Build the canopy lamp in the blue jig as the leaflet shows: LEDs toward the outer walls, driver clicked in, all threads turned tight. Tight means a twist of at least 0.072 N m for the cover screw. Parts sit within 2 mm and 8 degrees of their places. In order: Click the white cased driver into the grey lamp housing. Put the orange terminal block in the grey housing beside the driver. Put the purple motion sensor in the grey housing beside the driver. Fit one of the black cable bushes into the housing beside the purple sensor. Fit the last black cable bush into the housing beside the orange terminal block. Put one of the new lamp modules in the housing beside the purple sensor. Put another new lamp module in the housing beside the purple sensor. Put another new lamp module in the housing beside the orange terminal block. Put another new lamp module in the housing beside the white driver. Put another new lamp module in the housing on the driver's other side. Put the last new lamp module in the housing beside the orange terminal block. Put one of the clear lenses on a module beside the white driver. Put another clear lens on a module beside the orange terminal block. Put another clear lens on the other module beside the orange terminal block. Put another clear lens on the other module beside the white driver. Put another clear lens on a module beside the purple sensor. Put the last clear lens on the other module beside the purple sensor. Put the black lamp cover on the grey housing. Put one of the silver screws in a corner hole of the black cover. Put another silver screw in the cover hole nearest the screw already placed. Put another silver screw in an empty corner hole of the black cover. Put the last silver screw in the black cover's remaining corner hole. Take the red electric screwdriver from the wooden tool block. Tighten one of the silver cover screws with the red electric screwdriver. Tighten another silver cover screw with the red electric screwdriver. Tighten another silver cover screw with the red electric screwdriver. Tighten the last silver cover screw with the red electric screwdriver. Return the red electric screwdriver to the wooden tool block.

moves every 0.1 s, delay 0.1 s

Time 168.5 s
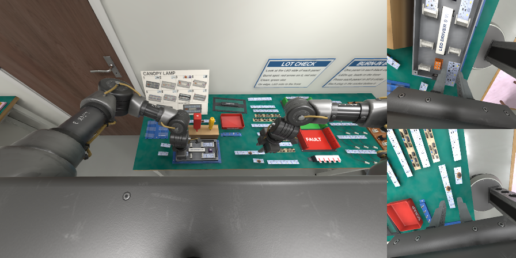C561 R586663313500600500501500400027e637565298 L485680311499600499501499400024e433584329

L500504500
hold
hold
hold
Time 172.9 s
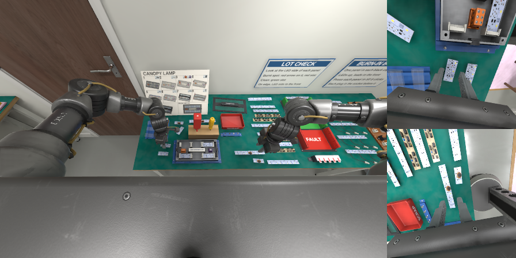C561 R586663313500600500501500400027e638565298 L455691329498599484486483402036e412582327

L500507500
L500502500
hold
hold
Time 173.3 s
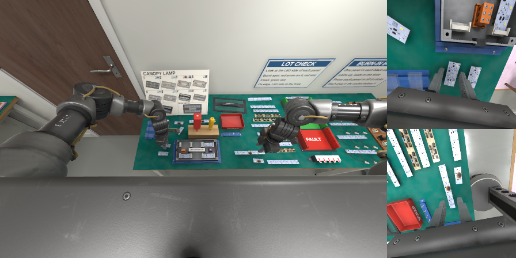C561 R586663313500600500501500400027e638565298 L454694329497599483486483402036e413584327

L500500500500500500483
hold
hold
hold
hold
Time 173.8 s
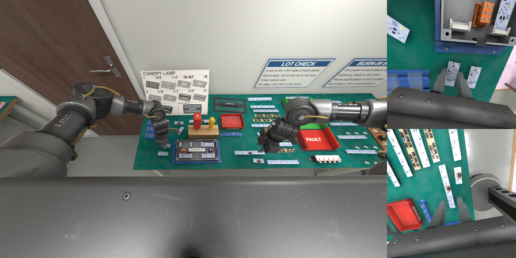C561 R586663313500600500501500400027e638565298 L454694329497599483486483402024e413585327

hold
L500499500500500500494
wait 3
L500493500
L501483500
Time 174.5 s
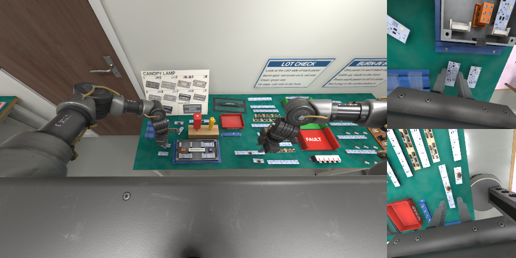C561 R586663313500600500501500400027e638565298 L454694329497599483486483402024e413584327

L502469499e494476508
L506462497e495473509
L517468493501499500500
L530481489503497500500
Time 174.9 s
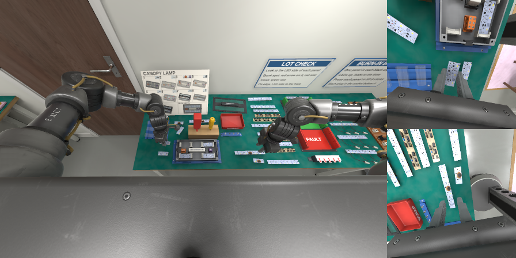C561 R586663313500600500501500400027e638565298 L456681329498599484486484402024e411576329

L541493485504496500500
L547499483504496499500
L549501482504496499500
L549501482505496499500
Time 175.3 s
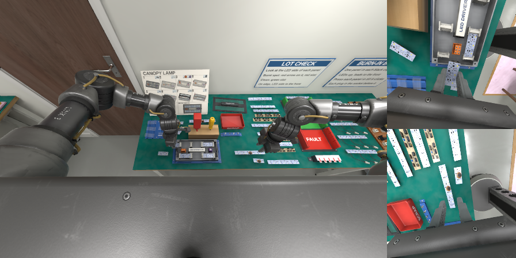C561 R586662313500600500501500400027e638565298 L473678323499599489491489401024e420577331

L548501482505496500500
L549502482505496500500
L549502482505496500500
L546503483505496500500
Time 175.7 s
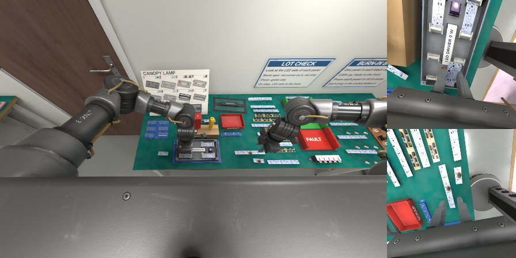C561 R586662313500600500501500400027e638565298 L493679315500600496497496400024e438581330

L530508489
L515512494502499499500
L503510499
hold
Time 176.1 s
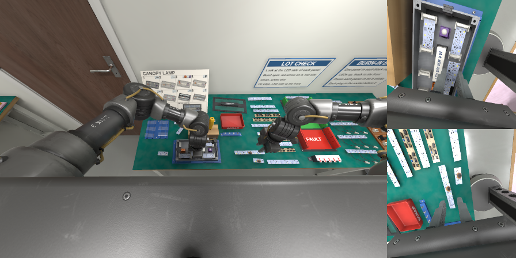C561 R586663313500600500501500400027e637565298 L503682311500600500500500400024e451585327

L499500500500500500500
hold
hold
L500500500
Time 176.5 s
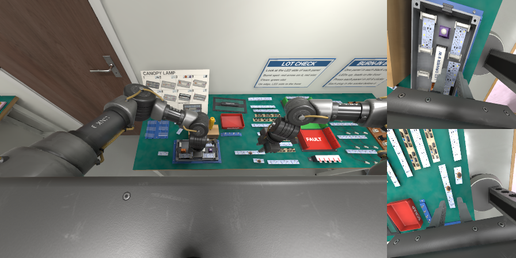C561 R586663313500600500501500400027e638565298 L504682311500600500500500400024e451586327

hold
L499506500
L500517500
L501522500
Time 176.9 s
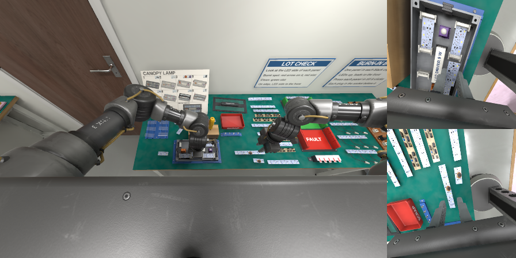C561 R586662313500600500501500400027e638565298 L504684311500600500500500400024e452586326

L501516500
L500510500
L500507499
L500506500
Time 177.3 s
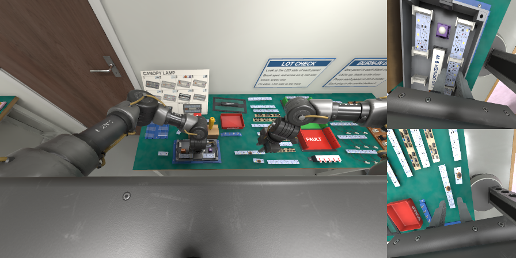C561 R586663313500600500501500400027e638565298 L504690311500600500500500400024e452591324

L500503500
hold
hold
L500502500500500500510
L500502500500500500503
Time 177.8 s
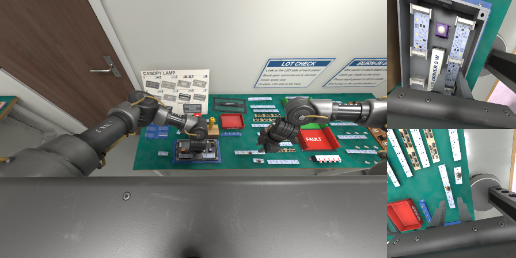C561 R586663313500600500501500400027e638565298 L504691311500600500500500400024e453591324

hold
hold
hold
hold
